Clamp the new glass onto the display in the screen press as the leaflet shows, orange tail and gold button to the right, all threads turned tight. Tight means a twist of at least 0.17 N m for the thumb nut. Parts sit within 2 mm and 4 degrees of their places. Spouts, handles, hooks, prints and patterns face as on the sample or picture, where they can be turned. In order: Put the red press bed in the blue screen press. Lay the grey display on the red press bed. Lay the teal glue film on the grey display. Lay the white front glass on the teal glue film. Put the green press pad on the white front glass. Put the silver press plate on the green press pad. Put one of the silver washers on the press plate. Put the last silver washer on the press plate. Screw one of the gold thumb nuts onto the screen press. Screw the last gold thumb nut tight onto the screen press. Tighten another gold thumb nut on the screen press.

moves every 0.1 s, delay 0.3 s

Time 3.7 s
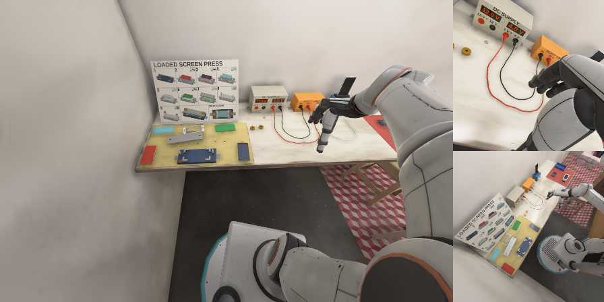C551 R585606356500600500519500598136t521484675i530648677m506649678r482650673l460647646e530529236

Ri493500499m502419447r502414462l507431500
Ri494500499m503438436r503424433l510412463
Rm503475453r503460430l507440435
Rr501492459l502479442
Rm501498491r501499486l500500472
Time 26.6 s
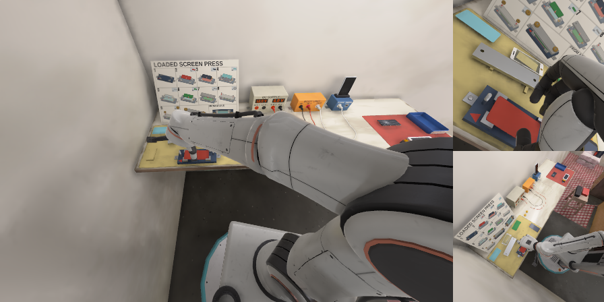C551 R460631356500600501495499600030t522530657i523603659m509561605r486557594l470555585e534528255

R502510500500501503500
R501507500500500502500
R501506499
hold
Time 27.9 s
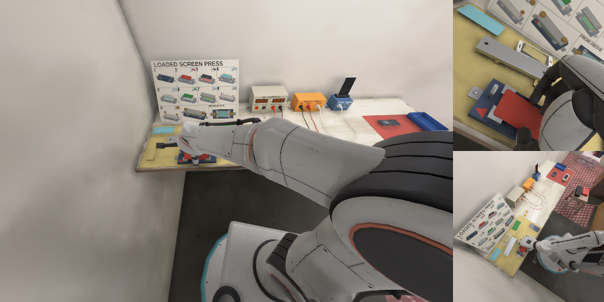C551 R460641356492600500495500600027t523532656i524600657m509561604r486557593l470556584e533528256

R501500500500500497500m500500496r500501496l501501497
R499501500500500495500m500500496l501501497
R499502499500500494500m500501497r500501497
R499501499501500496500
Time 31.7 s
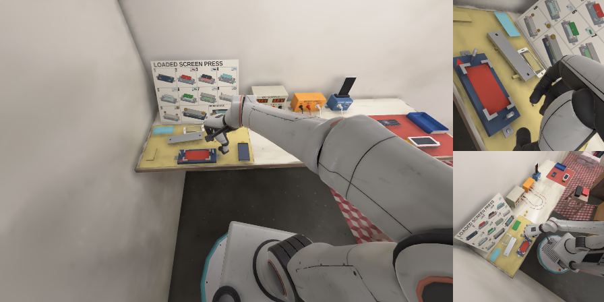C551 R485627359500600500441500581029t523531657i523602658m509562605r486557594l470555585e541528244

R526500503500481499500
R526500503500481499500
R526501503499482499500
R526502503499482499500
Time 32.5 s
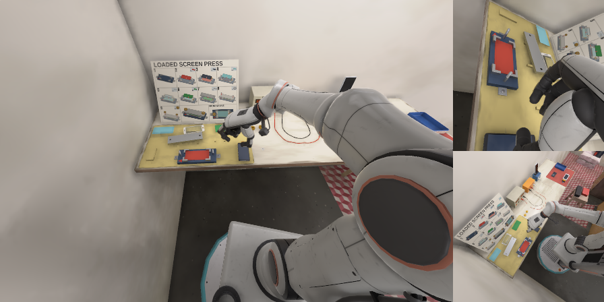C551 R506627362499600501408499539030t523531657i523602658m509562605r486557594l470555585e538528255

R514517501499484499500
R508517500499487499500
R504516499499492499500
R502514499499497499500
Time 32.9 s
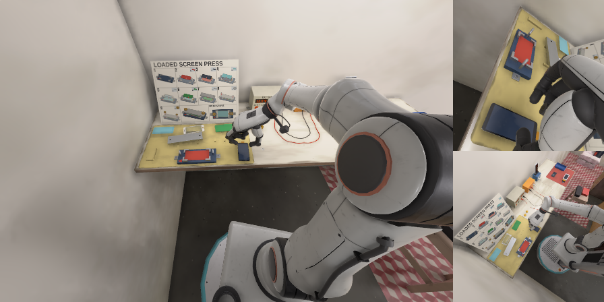C551 R514631363499600501401499515030t523531657i523602658m509562605r486557594l470555585e540529267

R500508499
hold
hold
hold
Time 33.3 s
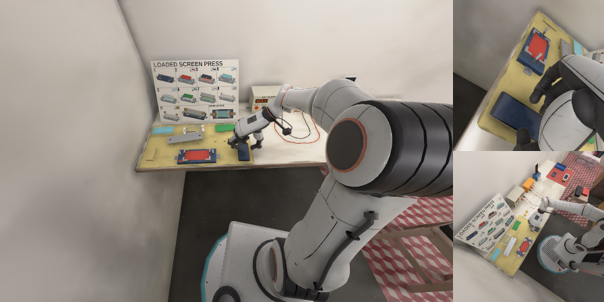C551 R517638363500600500400500502030t523531657i523602658m509562605r486557594l470555585e541531275

R499503498500499500500
R497507497
R498508498
R500507499
R501506499
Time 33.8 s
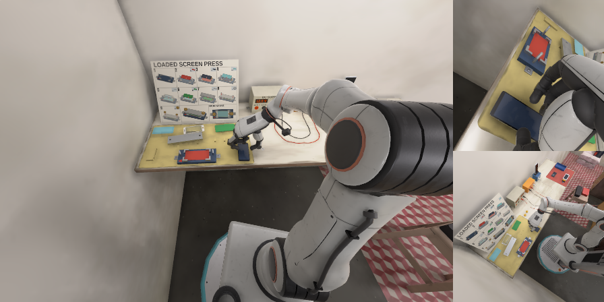C551 R516640363500600500400500501030t523531657i523602658m509562605r486557594l470555585e541531275

R501505499
R500503499
hold
hold
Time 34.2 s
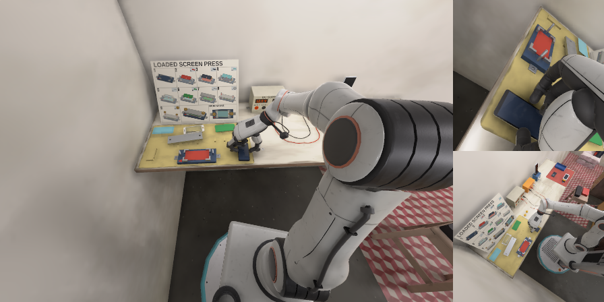C551 R516643362500600500400500501030t523531657i523602658m509562605r486557594l470555585e541532277

hold
Rt501505498i501496498
hold
Rt500499500i500501500
Rt500501500i500499500m500500499r500500499l500500499
Rt500502500i500498500m500500496r500500496l500501497
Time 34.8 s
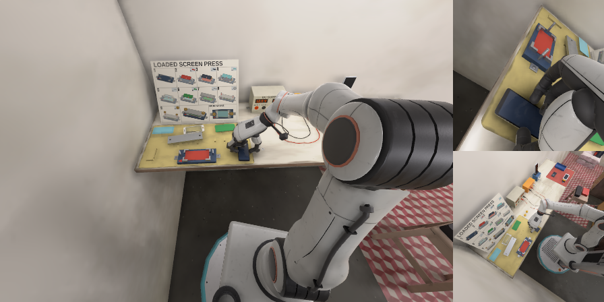C551 R516644362500600500400500501027t523532656i523601658m509562605r486557594l470555585e541532277

Rm500500495l501500496
Rm500500495r500500496l501501496
Rm500500495r500500496l501501496
Rm500500496r500500496
Rm500500496r500501496l500501497
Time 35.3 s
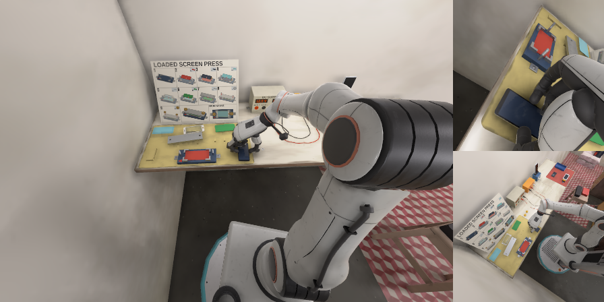C551 R516644362500600500400500501027t523533656i523600657m509562601r486557591l470556581e541532277

Rm500501497
Rr500502498
hold
Rm500500501
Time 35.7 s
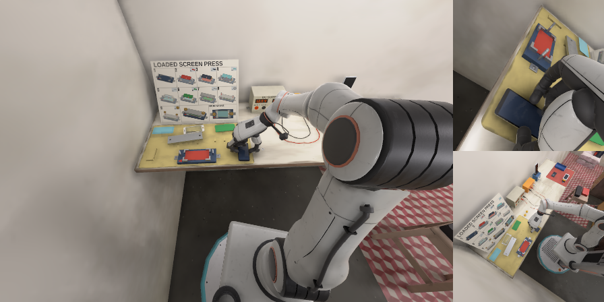C551 R516644362500600500400500501027t523533656i523600657m509562596r486557586l470557577e541532277

Rl501500501
Rm500499502r499500501
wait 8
R501495500
R501490499
R500485499501504500500
R499481499501508499500
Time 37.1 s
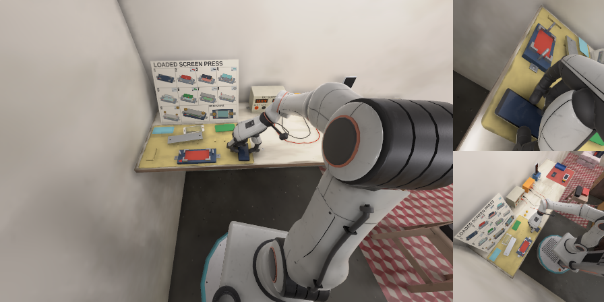C551 R516644362500600500400500501026t523533656i523600657m509562596r485559586l470558577e541532277

R495477499500513499500
R490475498500516499500
R485477497501517499500
R480481496501518500500
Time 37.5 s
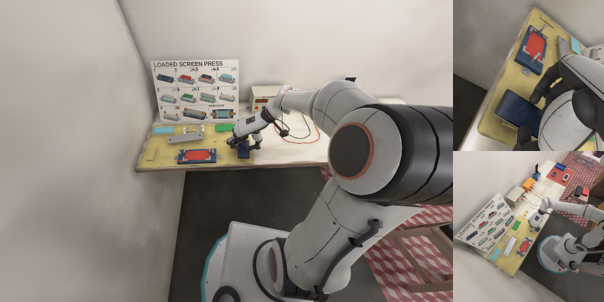C551 R515637362501600500400501509026t523533656i523600658m509562596r485559586l470558577e540530272

R476487496501518500500
R474492495501518499500
R473496495500517499500
R473498496501517499500
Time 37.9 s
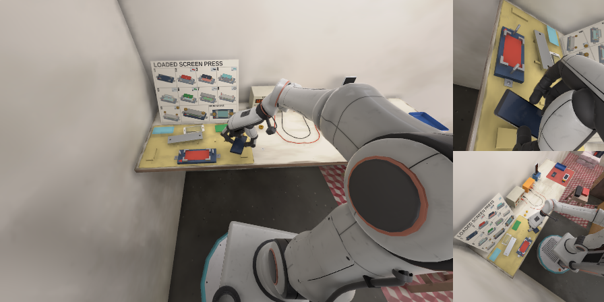C551 R509629362502600500405502533026t523533656i523600658m509562596r485559586l470558577e539528260

R473499496501517499500
R472499495501517500500
R473499495501517500500
R473499496501517500500
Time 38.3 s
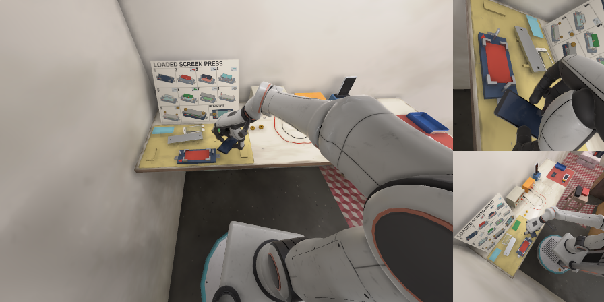C551 R496627360505600498420505560026t523533656i523600658m509562596r485559586l470558577e539527250

R474499496500516500500
R475499496500516500500
R475499497500516500500
R475500496500516500500
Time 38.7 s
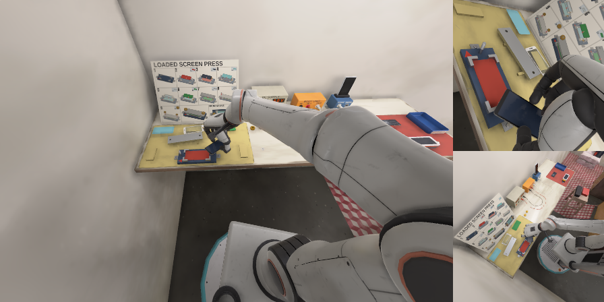C551 R484627358505600497438506578026t523533656i523600658m509562596r485559586l470558577e540528246

R475501496500516500500
R474501497500517500500i500498499
R474504497500518500500
R476509497499518500500
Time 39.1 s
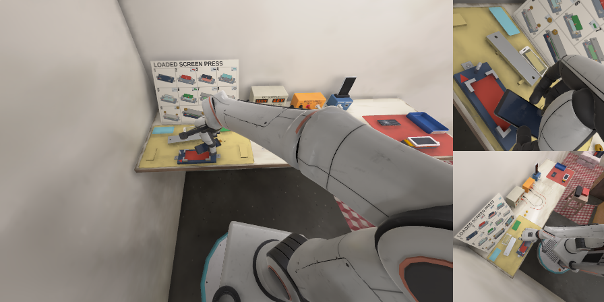C551 R474627357505600495456507590026t523533656i523600658m509562596r485559586l470558577e540528248

R481512497499516500500
R488514498500513500500
R494514499500509500500
R498513500
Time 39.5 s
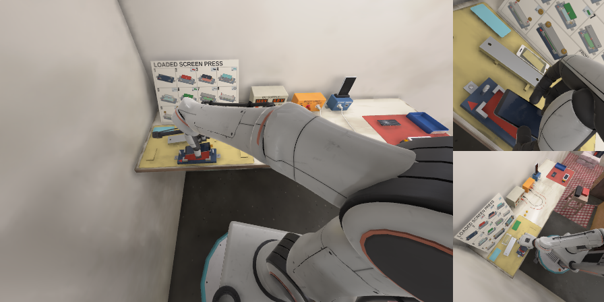C551 R462630356504600493485508599026t523533656i523600657m509562596r485559586l470558577e535528255

R501510500
R502505499
hold
hold
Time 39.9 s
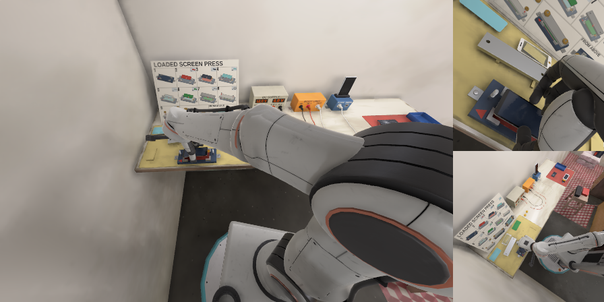C551 R459637355504600492496508600026t523533656i523600657m509562596r485559586l470558577e530528259

R504502500500500502500
R507505501500500504500
R506505500
R502503500500499502500
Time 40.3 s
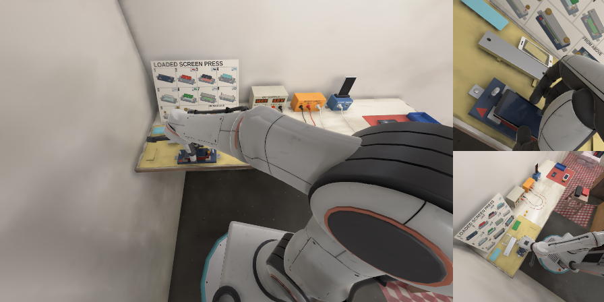C551 R460637355503600492495508600026t523533656i523600657m509562596r485559586l470558577e530528260

R499501499
R499500499
R500500500500500502500
R501500500500501503500
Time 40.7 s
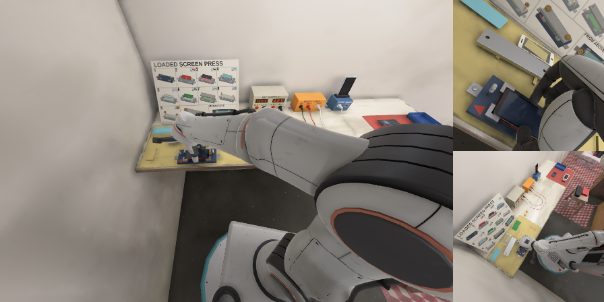C551 R461640356499600492494508600026t523533656i523600657m509562596r485559586l470558577e531528259

R502500501
R501500501501500501500
R501501500505500501500
R501502498508500501500
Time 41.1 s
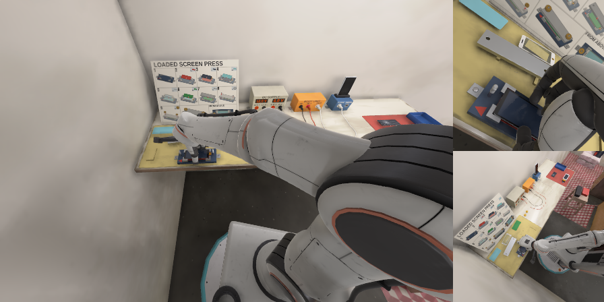C551 R460640356497600492495508600026t523533656i523600657m509562596r485559586l470558577e531528259

R501502497
R501501499502500500500
Rt500502499
R501500499
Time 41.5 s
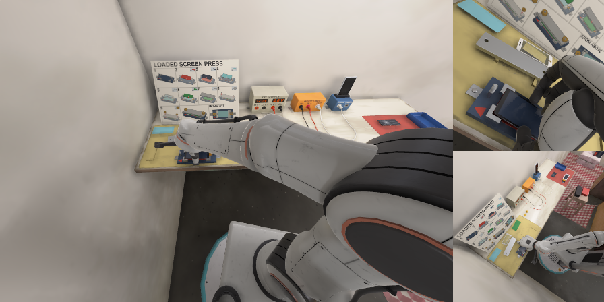C551 R461641356496600499495501600026t523533656i523600657m509562596r485559586l470558577e532528257

hold
hold
hold
Rt500501500i500499500
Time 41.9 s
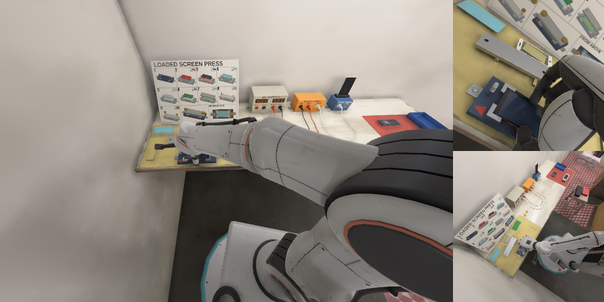C551 R461642356496600500495500600026t523533656i523600657m509562596r485559586l470558577e532528257

Rt500499501i500500501l500500501
Rl500500501
R501497500l500500499
R501494500l501500499
R501490499t500499500i500501500m500500504r500500503l501500502
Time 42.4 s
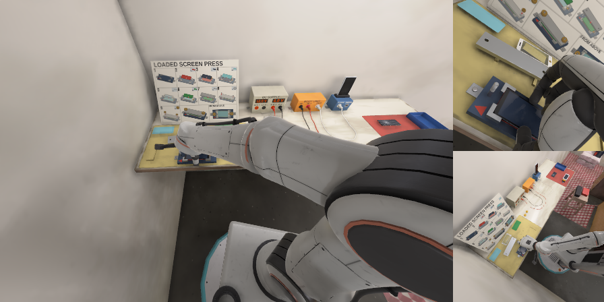C551 R461641356496600500495500600027t523533656i523600658m509562596r485559586l469558578e532528257

R501484499i500502500m500500506r501498504l501498504
R500478499m500500507r500499506l501498505
R500476500t500499500m500500505r500499504l501498504
R501479500r500500503l500500503
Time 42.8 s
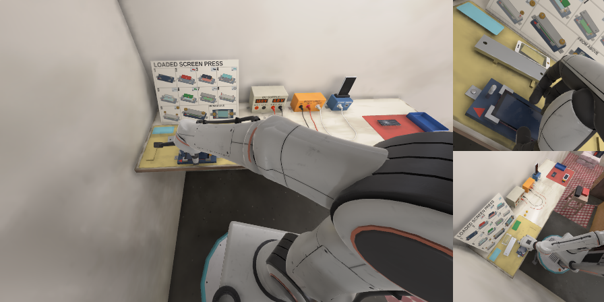C551 R461638356496600500495500600028t523532657i523601658m509562599r486558587l469557579e533528256

R501488500r500500502l500500502
R501496499m500500501
Rr500500501
hold
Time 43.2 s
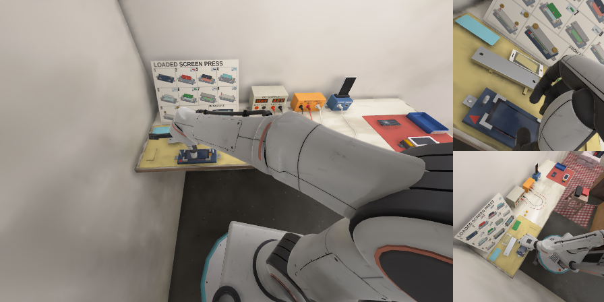C551 R461629356496600500495500600029t523531657i523602658m509562605r486557592l469555584e536528253

R501498500t499497505i499503505
R498492503t496494513i498508515
R493486506t498490518i499507517
R482486514500500501500t501492514
R471491523500499502500t503496506i500504505
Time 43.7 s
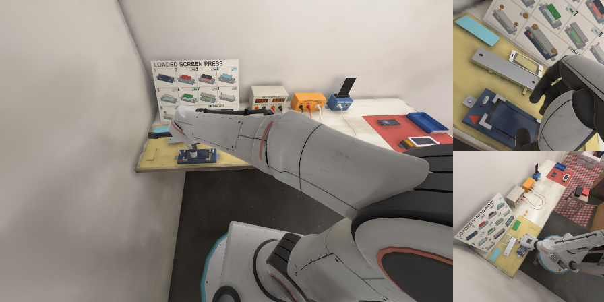C551 R461629356496600500495500600031t523530658i523603660m509562605r486557594l469555585e536528253

R464496530500499502500t502499501
R461498533500500503500
R458499534t499498501
R459499534501500503500
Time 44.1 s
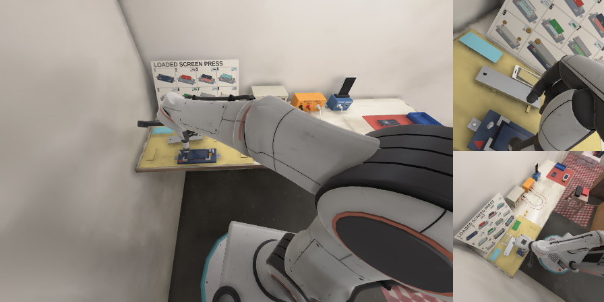C551 R450624364495600499494500600046t523520676i521613677m509562605r486557594l469555585e531528259

R458499534501500504500t498499501
R458499534501499504500t499500500
R459502533502499503500
R461506532502500503500
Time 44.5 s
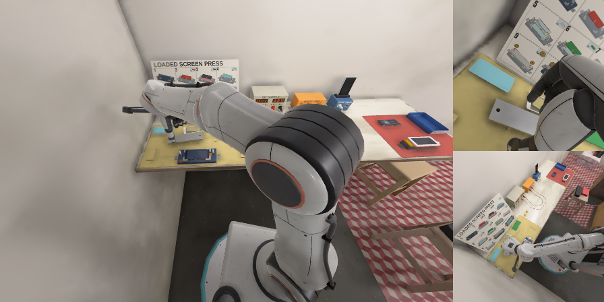C551 R432624379492600498494501600048t522518677i521614678m509562605r486557594l469555585e516534273

R470515525501500504500
R481521516
R491520508
R497515502
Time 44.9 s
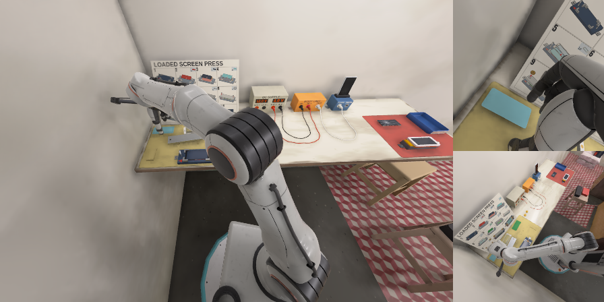C551 R414626393489599498493501600048t521519677i521614678m509562605r486557594l469555585e502545287

R500508499
hold
R501498499501500501500
R501498499
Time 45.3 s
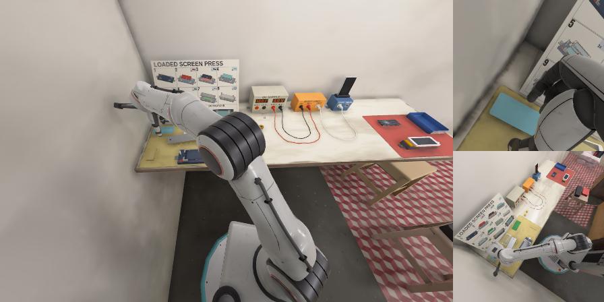C551 R410634397487599499493500600048t521519677i521614678m509562605r486557594l469555585e497550292

hold
R501500499
R500504503
R498508506
R498509504
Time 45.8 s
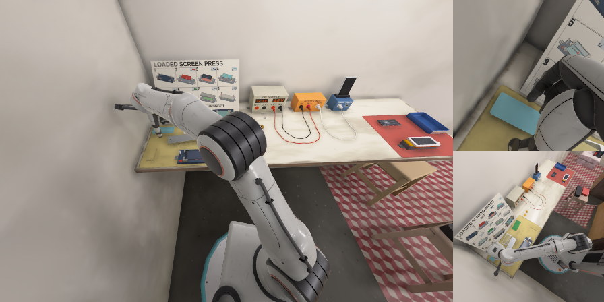C551 R410635397486599499493500600048t521519677i521614678m509562605r486557594l469555585e497550292

R500506500
R501504498
R501502497
R501501495
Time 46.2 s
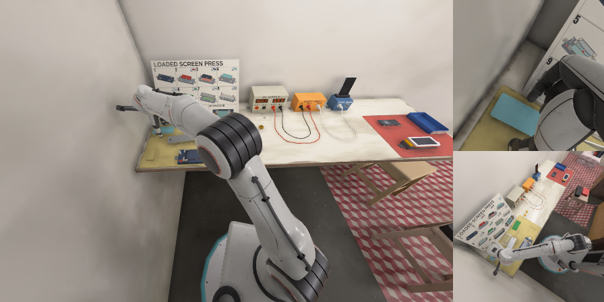C551 R409638399486599499493500600048t521519677i521614678m509562605r486557594l469555585e496552294

R501499494
R501499494
R501499494
R501499495
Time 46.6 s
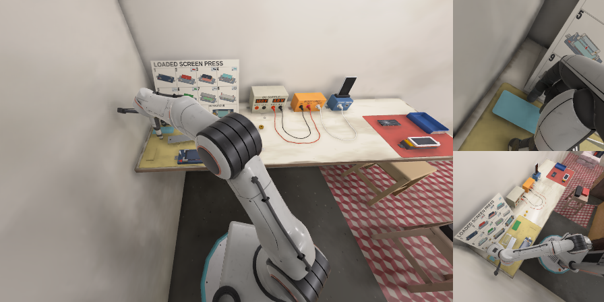C551 R409640398486599499493500600048t521519677i521614678m509562605r486557594l469555585e496552293

R501497497
R501495499
R501493501
R501494501
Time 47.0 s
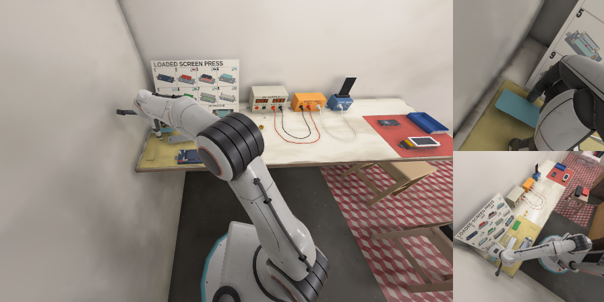C551 R409640396486599500493499600048t521519677i521614678m509562605r486557594l469555585e497551292

hold
hold
R499500502t500502499i500496495
R498502504t501506493i501490484
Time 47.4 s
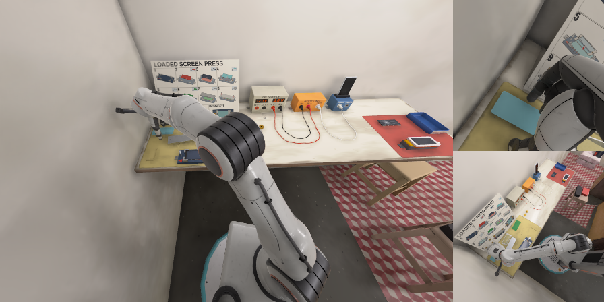C551 R409638396486599499493500600048t521519677i521614678m509562605r486557594l469555585e497550292

R498503505t501511484i502489481
R499502504500500500500t501508483i501496491
R500500502t499502492i500499495
Rt501508494i501493497
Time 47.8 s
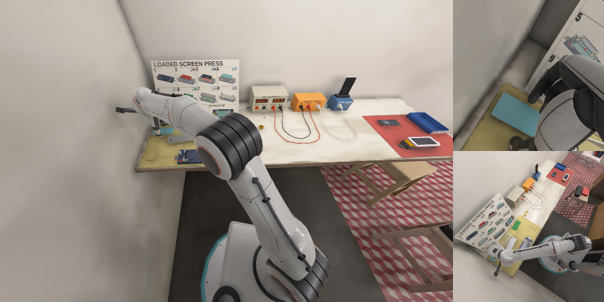C551 R409639397486599499493500600038t522523673i522605667m509562605r486557594l469555585e496551293

Rt501502497i501497496
Rt501500497i500501499
Rt500497499i499504501
hold
